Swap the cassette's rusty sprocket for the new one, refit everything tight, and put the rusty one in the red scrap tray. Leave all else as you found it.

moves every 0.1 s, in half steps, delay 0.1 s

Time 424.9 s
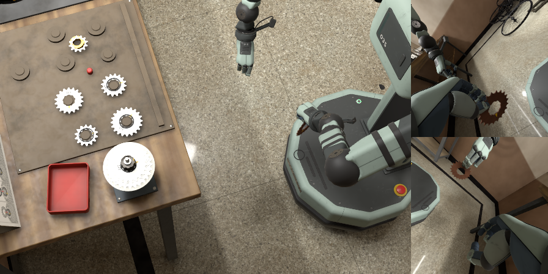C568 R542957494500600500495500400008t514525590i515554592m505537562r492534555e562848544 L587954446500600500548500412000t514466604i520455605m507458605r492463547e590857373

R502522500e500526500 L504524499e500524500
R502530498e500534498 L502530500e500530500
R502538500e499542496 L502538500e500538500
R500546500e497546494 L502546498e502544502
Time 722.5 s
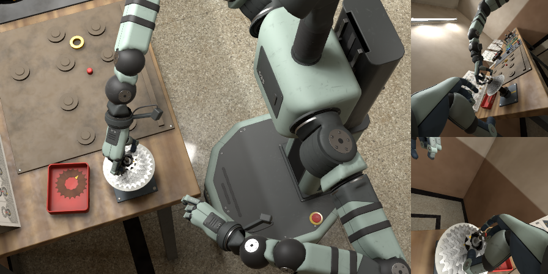C568 R459866381523597489458500409029t513511591i513569592m505538554r492536548e478795473 L501855346462588529570548447038t513495596i513425597m505464562r492466556e603834306

R502500502500464500500
R502500502500464500500
R502500502500466500500
R502500502500470500500
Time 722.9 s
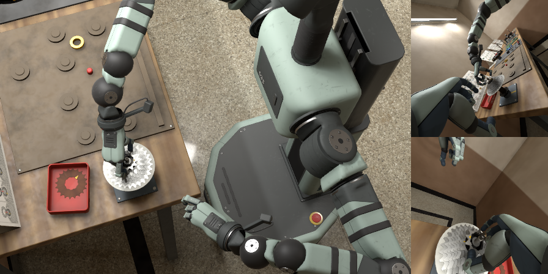C568 R460866381524597496485500401029t513511591i513569592m505538554r492536548e477797469 L501855346462588529570548447038t513495596i513425597m505464562r492466556e603834306

R502500502500476500500
R503500504500486500500
R503502504500492500500
hold
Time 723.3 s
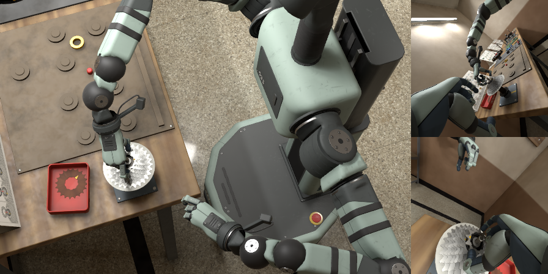C568 R460867381525597500500500400029t513511591i513569592m505538554r492536548e477798467 L501855346462588529570548447038t513495596i513425597m505464562r492466556e603834306

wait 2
R500500502
R500502502
R503504504
R503504504
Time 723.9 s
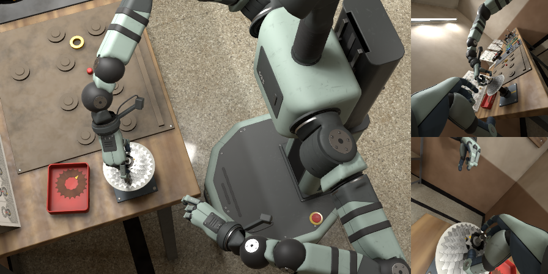C568 R460867381525597501501500400029t513511591i513569592m505538554r492536548e477798467 L501855346462588529570548447038t513495596i513425597m505464562r492466556e603834306

hold
hold
hold
hold
R500500502
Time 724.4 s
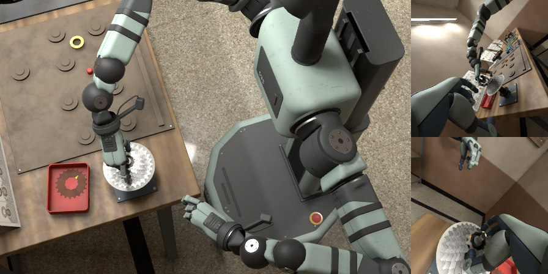C568 R460868382525597501501500400029t513511591i513569592m505538554r492536548e476799467 L501855346462588529570548447038t513495596i513425597m505464562r492466556e603834306

R500500502498498500500
R502500502498496500500
hold
R503502504500500500500
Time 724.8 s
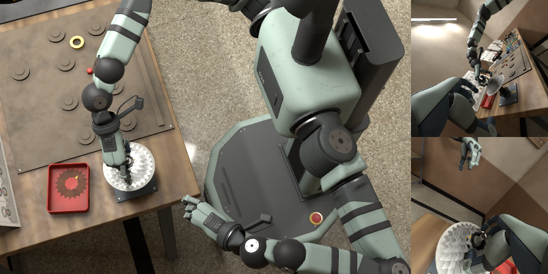C568 R460868381525597500503500400029t513511591i513569592m505538554r492536548e476799466 L501855346462588529570548447038t513495596i513425597m505464562r492466556e603834306

R503502504500504500500
R501502504500506500500
hold
hold
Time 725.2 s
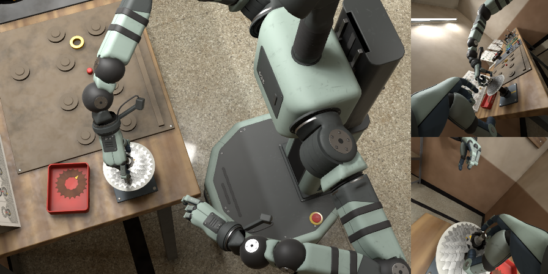C568 R460868381525597500500500400029t513511591i513569592m505538554r492536548e476799467 L501855346462588529570548447038t513495596i513425597m505464562r492466556e603834306

R501502504500498500500
R500502502500496500500
hold
hold
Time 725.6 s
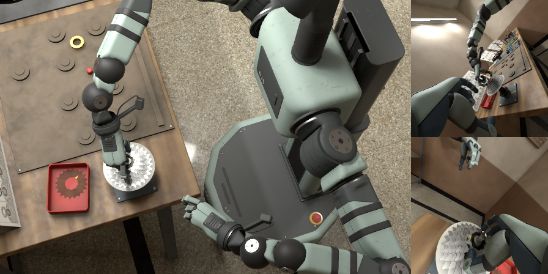C568 R460868381524597500502500400029t514511591i513569591m505538554r492536548e476799467 L501855346462588529570548447038t513495596i513425597m505464562r492466556e603834306

hold
R503502504
hold
hold
R503500504
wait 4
R503500504
R503498504
hold
R501498504
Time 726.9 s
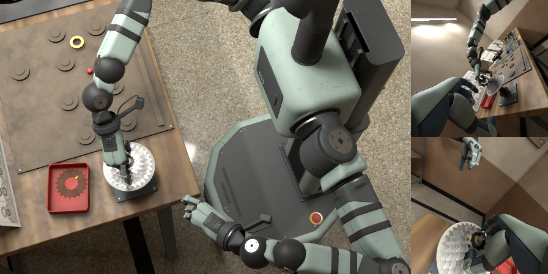C568 R460868382525597500502500400029t513511591i513569591m505538554r492536548e476799467 L501855346462588529570548447038t513495596i513425597m505464562r492466556e603834306

hold
hold
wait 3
R502500502
hold
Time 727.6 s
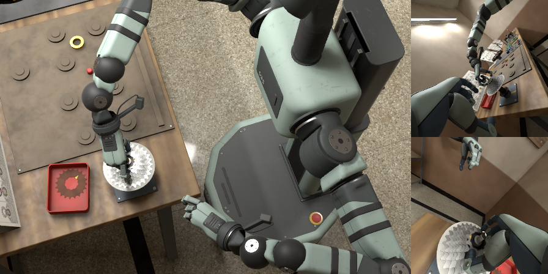C568 R460868382525597500502500400029t513511591i513569591m505538554r492536548e476799467 L501855346462588529570548447038t513495596i513425597m505464562r492466556e603834306

R503502504
hold
hold
hold
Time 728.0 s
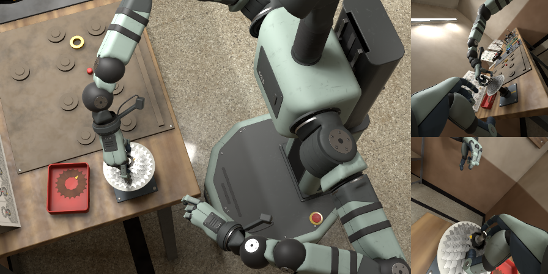C568 R460868382525597500502500400029t513511591i513569591m505538554r492536548e476799467 L501855346462588529570548447038t513495596i513425597m505464562r492466556e603834306

hold
hold
R500500502
hold
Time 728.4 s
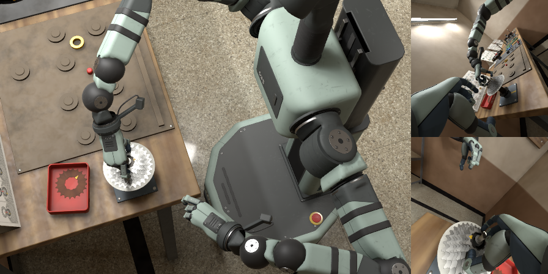C568 R460868382525597500502500400029t513511591i513569591m505538554r492536548e476799467 L501855346462588529570548447038t513495596i513425597m505464562r492466556e603834306

R502500502
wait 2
Rt500502500i500497500
Rt500500501i500499500
Rt500499500i500501500
hold
Rt499499500i500502501
Rt499498500i500502502
Rt500494503i500505506
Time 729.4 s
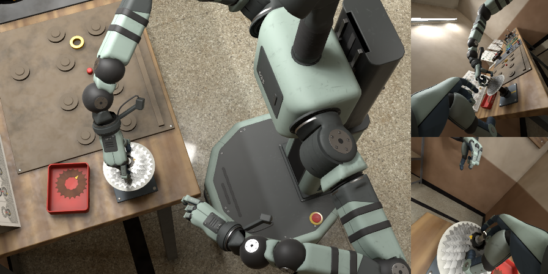C568 R460869382525597500502500400031t513510591i513570592m505538554r492536548e476799467 L501855346462588529570548447038t513495596i513425597m505464562r492466556e603834306

Rt500494504
Rt500496504i500503503m500500501r500500501
Rm500499502r500499502
Ri500499500
Ri500499499m500500501
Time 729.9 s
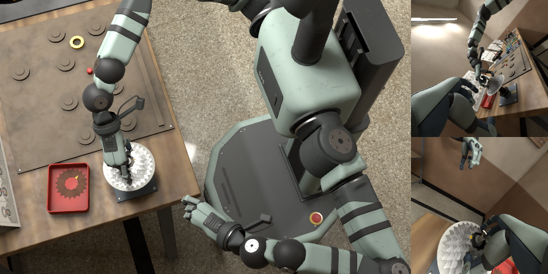C568 R460869382525597500502500400039t513504596i513575597m505537555r492535549e476799467 L501855346462588529570548447038t513495596i513425597m505464562r492466556e603834306

hold
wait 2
R501490504
R501478504m500500502r500500501
R502468502m500499504r500499503
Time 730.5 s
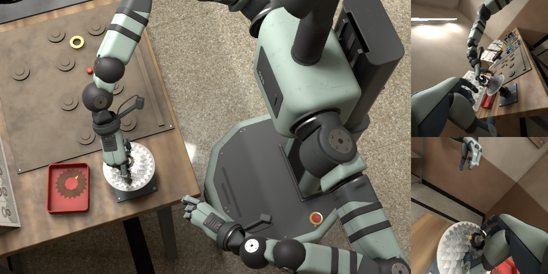C568 R460867382525597500502500400038t513505596i513574596m505537556r492535550e477798467 L501855346462588529570548447038t513495596i513425597m505464562r492466556e603834306

R502462502m500500505r500499504
R502454502m500500504r500499504
R501452504m500500503r500500503
R501470504
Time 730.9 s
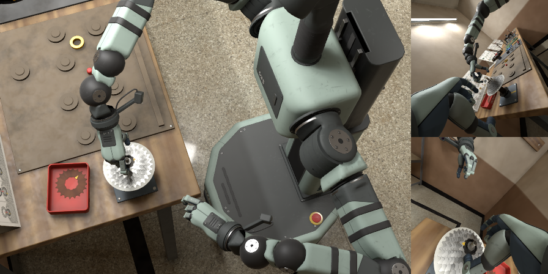C568 R460859382524597500502500400038t513505596i513574596m505537561r492534554e478795468 L501855346462588529570548447038t513495596i513425597m505464562r492466556e603834306

hold
R502498502
hold
hold
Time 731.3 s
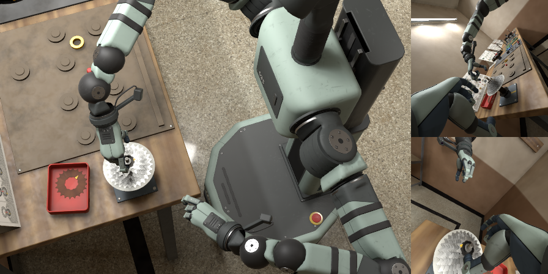C568 R460856382525597500502500400038t513505596i513574596m505536562r492534555e479793468 L501855346462588529570548447038t513495596i513425597m505464562r492466556e603834306

hold
Ri500500501m500500501
Rt500498504i501504505m499501510
Rt500492507i503510508m499510528
Rt500487507i504511507m499535540
Rt501488504i505508504m501546533
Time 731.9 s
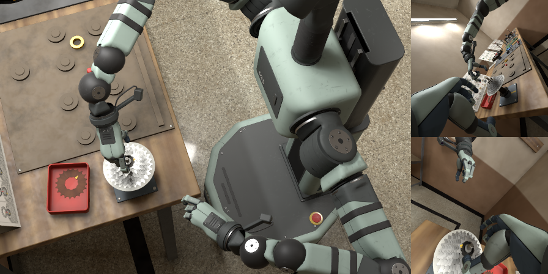C568 R460856382525597500502500400049t513500601i515582603m504540581r492534555e479793468 L501855346462588529570548447038t513495596i513425597m505464562r492466556e603834306

Rt500494501i504502501m501543515
Rt500497500i503502500m501525502
hold
Rm500504500
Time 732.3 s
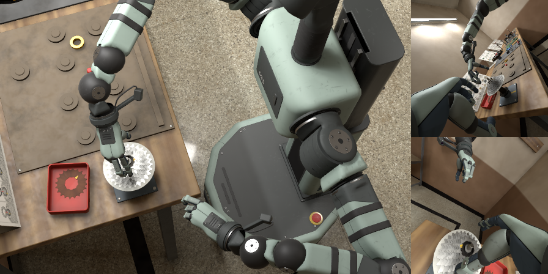C568 R460856382525597500502500400081t513490603i519586605m505587605r492534555e479793468 L501855346462588529570548447038t513495596i513425597m505464562r492466556e603834306

hold
R495500517t500503501i500496501m500496500e495508509
R483500543t500507502i500492501m500492500e495506529
R473502571t500510501i500490500m500489500e495502545
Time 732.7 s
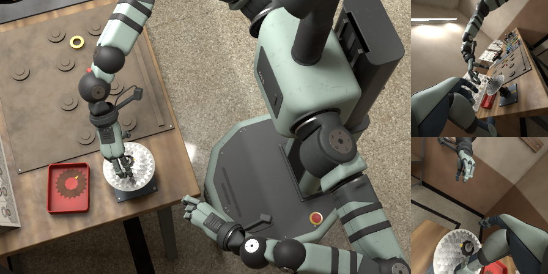C568 R459856384525597500502500400081t513491604i520585606m505587605r492534555e479794471 L501855346462588530570548447038t513495596i513425597m505464562r492466556e603834306

R466502589t500511501i500493499m500489500
R463506595t500510500m500490500
R463508595t499508500i500500499m500495500
R463514595502504502500t500502500i500498500m500496500
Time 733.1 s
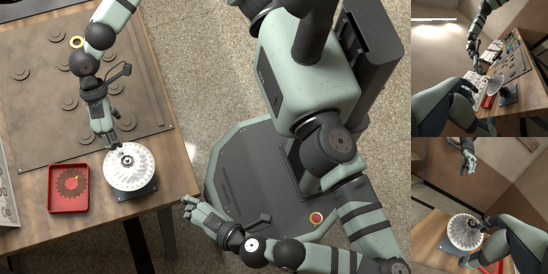C568 R452857400525597500502499400061t513502605i520575606m505575605r492534555e479793482 L501855346462588529570548447038t513495596i513425597m505464562r492466556e603834306

R464522593503508506500t500503500i500496500
R464528593501512508500i500498500
R464530591502514510500t500498500
R464532593502512510500t500501500i500499500e510514551
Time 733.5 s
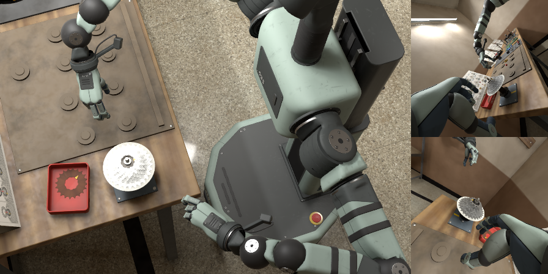C568 R444862421521598499496500400053t513506605i520572606m505572605r492534555e481794494 L501855346462588530570548447038t513495596i513425597m505464562r492466556e603834306

R466534593501512508500t500502500i500498500m500498500e508520549
R466534591501514508500t500498500i500499500m501500500
R464532589504514510500t500501500m500501500
R464532591504514510500t500502500i500498500m500499500
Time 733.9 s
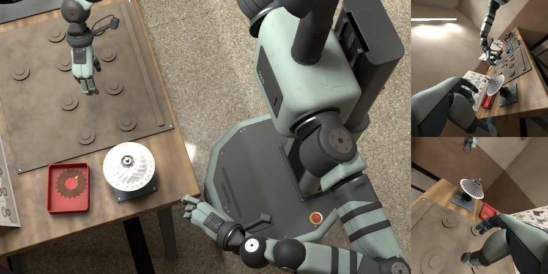C568 R435870440515599498486501401052t513507605i519571605m505571605r492534555e483797506 L501854346462588529570548447038t513495596i513425597m505464562r492466556e603834306

R466532589502512510500t500498500i501500500m500501500
R466532591502512510500t500500499
R466532589501514508500i500501500m500501500
R465532587501514508500
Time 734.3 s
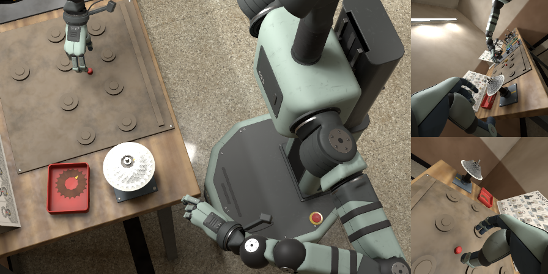C568 R426878463507600499475501403053t513506605i520571606m505572605r492534555e486802515 L501855346462588529570548447038t513495596i513425597m505464562r492466556e603834306

R469532582503512508500
R475526569503510508500
R482518552501508506500
R489510532
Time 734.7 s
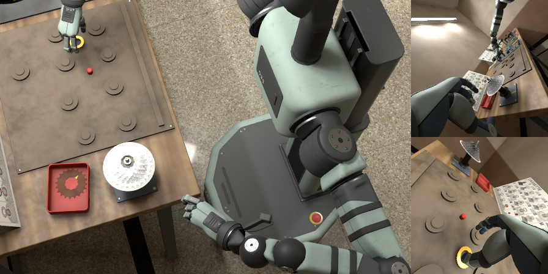C568 R420884478502600500467501406052t513507604i520571606m505572605r492534555e487806518 L501855346462588529570548447038t513495596i513425597m505464562r492466556e603834306

R496504513500502502500
hold
hold
hold
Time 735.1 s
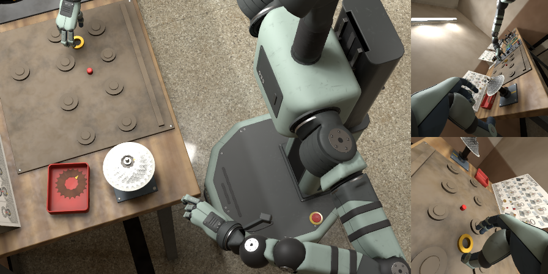C568 R418886482500600500465500406052t513507604i520571606m505572605r492534555e487807519 L501855346462588529570548447038t513495596i513425597m505464562r492466556e603834306

hold
hold
R504498497
hold
hold
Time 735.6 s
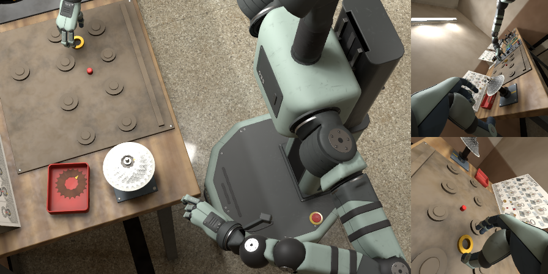C568 R418886482500600500465500406052t513507604i520571606m505572605r492534555e487807519 L501855346462588529570548447038t513495596i513425597m505464562r492466556e603834306

hold
R500516500
R498530500
R498532500
R500528498
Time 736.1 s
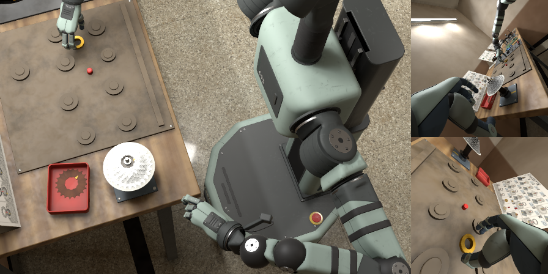C568 R418890482501600500465500406052t513507604i520571606m505572605r492534555e486810518 L501855346462588529570548447038t513495596i513425597m505464562r492466556e603834306

R502522500
R502514500
hold
hold
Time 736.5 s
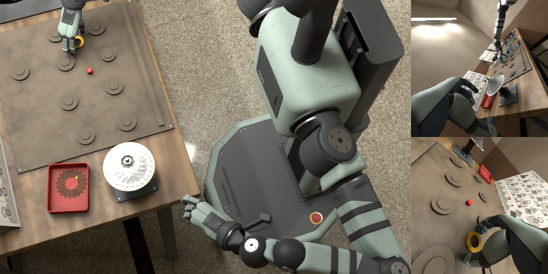C568 R418894481500600500465500406052t513507604i520571606m505572605r492534555e485812518 L501855346462588529570548447038t513495596i513425597m505464562r492466556e603834306

hold
R502500502t500505501i500497500m500496500
Rt500506501i500496500m500495500
Rt500506500i500496500m500495500
Ri500495500m500495500
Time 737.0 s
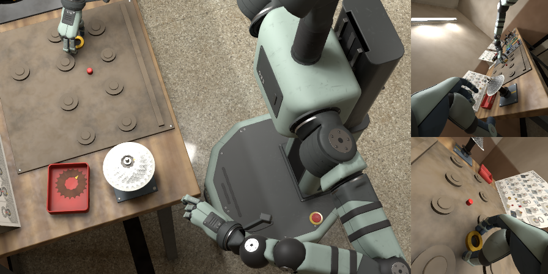C568 R417895481500600500465500406043t513512605i520568606m505567605r492534555e485812518 L501855346462588529570548447038t513495596i513425597m505464562r492466556e603834306

R502498500t500503500i500495500m500495500
Rt500504500i500495500m500495500
Ri500495500m500495500
Rt500499500i500494500m500499500
Rt500501500i500499500m500499500
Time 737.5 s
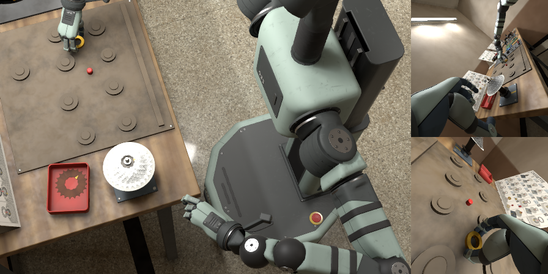C568 R417895481500600500465500406036t513514605i520562606m505563606r492534555e484812518 L501855346462588529570548447038t513495596i513425597m505464562r492466556e603834306

Rt500508499i500498499m500497499
Rt501515498i500496499m500494498r500500497
Rt501512498i500496499
Rt500511498i499494499m500493498
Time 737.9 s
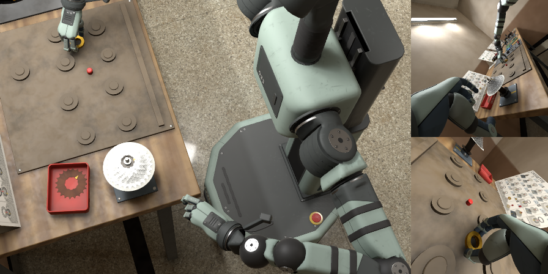C568 R417895481500600500465500406034t513515605i520562605m505562606r492534553e484812518 L501855346462588529570548447038t513495596i513425597m505464562r492466556e603834306

Rt500511498r500500498
Rr500500498
Rt501512498r500500498
Rr500500498
R502488502t501513498r500500498e503500504
R502470502m500493498r500500498e507492505
R504460497r500501498
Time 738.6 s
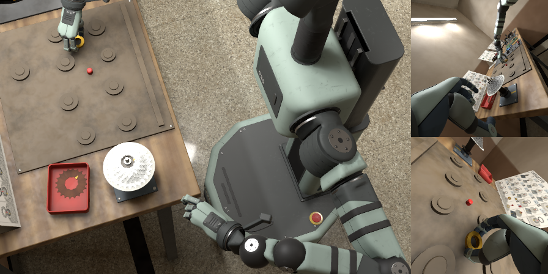C568 R417894481500600500465500406034t513515605i520561605m505562605r492534549e485812519 L501855346462588529570548447038t513495596i513425597m505464562r492466556e603834306

R505456493t501514497i499494499
R511458480500494500500i499493499m500492498
R518460461500482500500r499501499
R527462441500474500500
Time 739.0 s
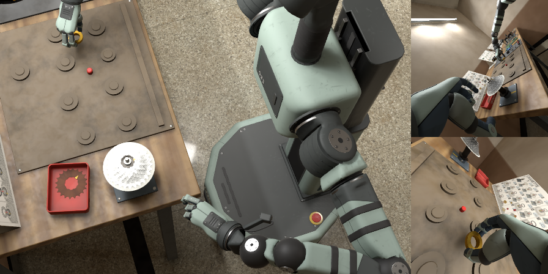C568 R418885479500600500467500406034t513515605i520561605m505562605r492535548e487807519 L501854346462588529570548447038t513495596i513425597m505464562r492466556e603834306

R535462426500468500500t501515497
R537462417500464500500r500501500
R539460413500464500500
R539460415500466500500
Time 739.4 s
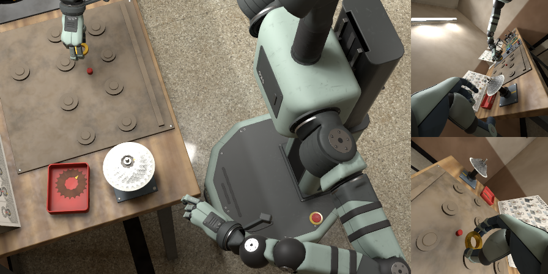C568 R425877464500600500490500401034t513515604i520561605m505562605r491536547e486801513 L501855346462588529570548447038t513495596i513425597m505464562r492466556e603834306

R539462415500464500500
R539462415500464498500
R539462415500464498500
R537462415498466500500e488488449
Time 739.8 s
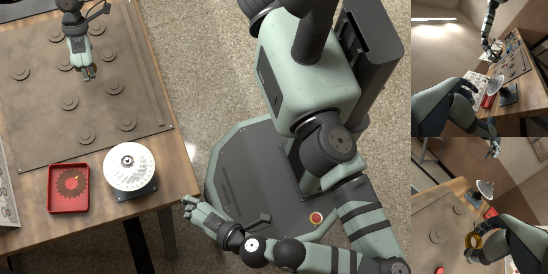C568 R434868442500600501520501402034t513515604i520561605m505562605r491537547e483793499 L501855346462588529570548447038t513495596i513425597m505464562r492466556e603834306

R537462415498466500500e487492445
R539462417498464500500
R539464417500464500500
R537468415500464500500
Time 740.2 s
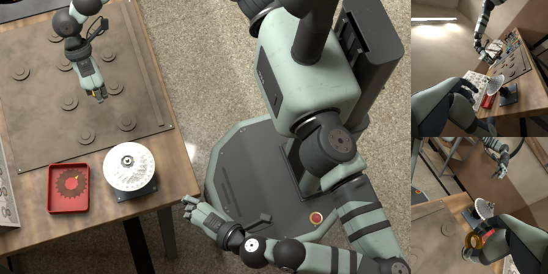C568 R441860425500600500543500410034t513515604i520561605m505562605r491537547e482791490 L501855346462588529570548447038t513495596i513425597m505464562r492466556e603834306

R537474417500460500500
R535480426498452500500
R528486437498444498500
R525492443500440498500
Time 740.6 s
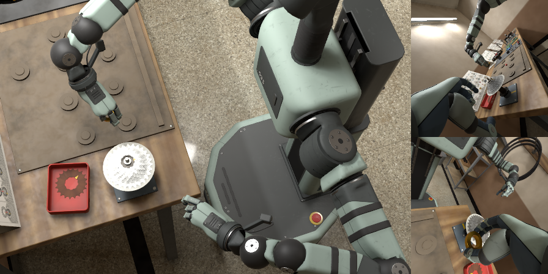C568 R449855407500600500569500428034t513515604i520561605m505562605r491537547e480791473 L501855346462588529570548447038t513495596i513425597m505464562r492466556e603834306

R526496445500438500500
R526498445498436500500
R527500443498436500500
R524500447500442500500
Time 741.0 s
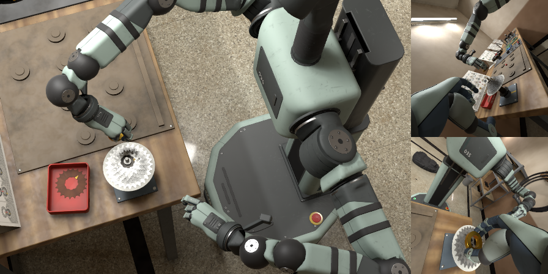C568 R454853392500600500596500473034t513515604i520561605m505562605r491537547e482801446 L501855346462588529570548447038t513495596i513425597m505464562r492466556e603834306

R520500458500452500500
R517504469498460500500e529576418
R513512482498476502500e522556446
R511516492498488502500e510532474
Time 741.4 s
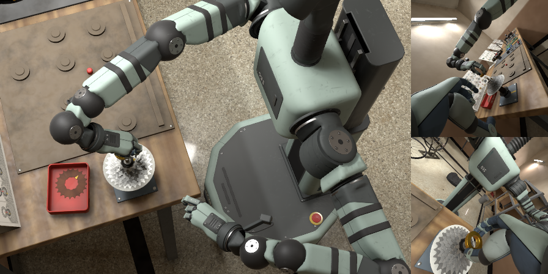C568 R458855382500600500600500508034t513515604i520561605m505562605r491537547e487815430 L501855346462588529570548447038t513495596i513425597m505464562r492466556e603834306

R505510503e504514489
Re501508494
hold
hold
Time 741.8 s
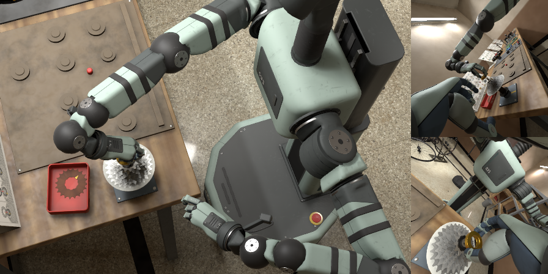C568 R458856381500600499599501511034t513515604i520561605m505562605r491537547e487817429 L501855346462588529570548447038t513495596i513425597m505464562r492466556e603834306

R505508503
R505516503502500500500
R505518505
R505518503
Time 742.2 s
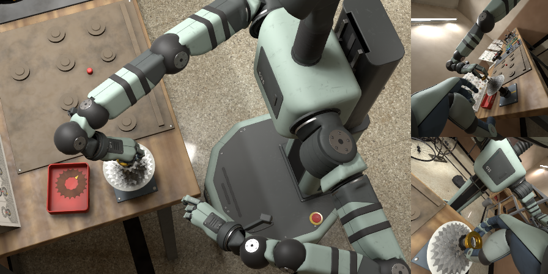C568 R458858381500600500599500511034t513515604i520561605m505562605r491537547e487819428 L501855346462588529570548447038t513495596i513425597m505464562r492466556e603834306

R505518505
R505516505
R505508505
hold
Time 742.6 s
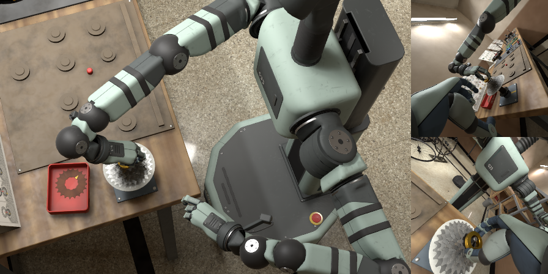C568 R459863381500600500599500511034t513515604i520561605m505562605r491537547e486819429 L501855346462588529570548447038t513495596i513425597m505464562r492466556e603834306

hold
hold
hold
R505500507
R506502509
